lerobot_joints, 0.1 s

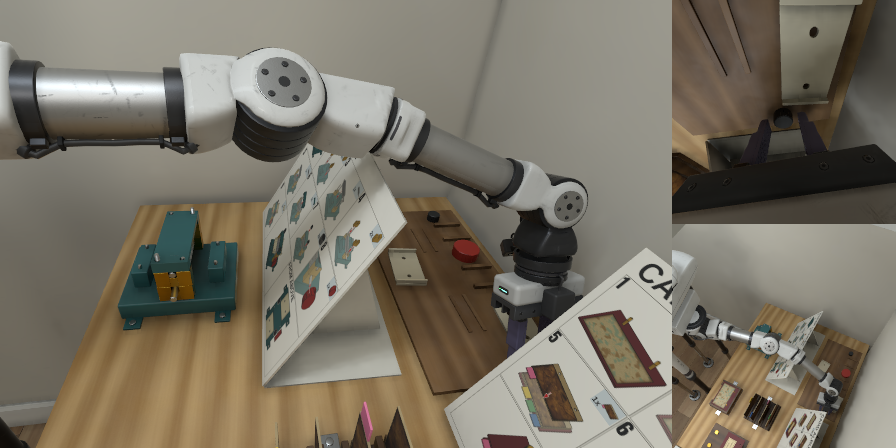R joints -5 91 131 34 33 66 -98, 921 -172 33, -5 -34 -94, 99 -11 -1, 38. Torso joints 681. Base. Camera 501 -381 480, 35 75 -57, 92 -38 7
{"j1.pos": -5.2, "j2.pos": 91.4, "j3.pos": 130.6, "j4.pos": 34.2, "j5.pos": 32.5, "j6.pos": 66.5, "j7.pos": -97.6, "grip.pos": 35, "t1.pos": 680.6, "forward.pos": 0.0, "left.pos": 0.0, "turn_left.pos": 0.0}

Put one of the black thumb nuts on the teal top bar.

{"j1.pos": -5.8, "j2.pos": 90.5, "j3.pos": 128.1, "j4.pos": 34.5, "j5.pos": 35.5, "j6.pos": 66.3, "j7.pos": -98.5, "grip.pos": 35, "t1.pos": 681.9, "forward.pos": 0.0, "left.pos": 0.1, "turn_left.pos": 0.0}
